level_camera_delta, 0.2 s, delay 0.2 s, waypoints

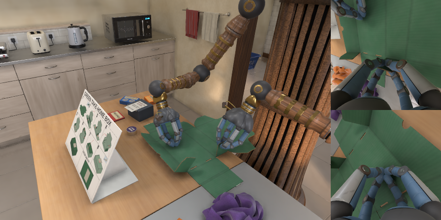R 35 671 836, 29 83 -47, -45 55 70, 2, tips 0 -17 178, 12 -6 176, 0 4 171, -12 -6 176. L 252 621 767, -49 86 -15, 17 27 95, 9, tips 0 7 179, 11 -3 180, 0 -21 177, -19 -1 178. Base. Camera 1487, -1 50 87, 100 1 0

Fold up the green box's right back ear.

R501509499500500500505t500503499i500504500m500508505r501504501 L485496490512500481491t500492496i487503493m501506498r510502496 B500500500
